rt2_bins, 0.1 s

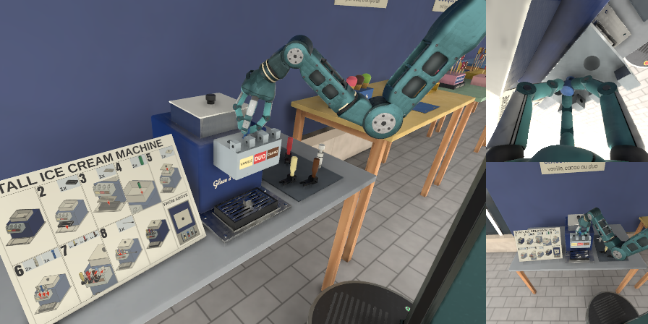R 533 146 1000, 19 20 -96, -97 20 -14, 16, tips 0 -14 150, 15 8 150, -16 9 150. Base. Camera 175 843 1312, 40 -78 -47, -87 -48 5

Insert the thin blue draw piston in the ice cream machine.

0 128 128 132 128 127 128 255 128 118 134 140 135 138 116 135 138 128 128 128
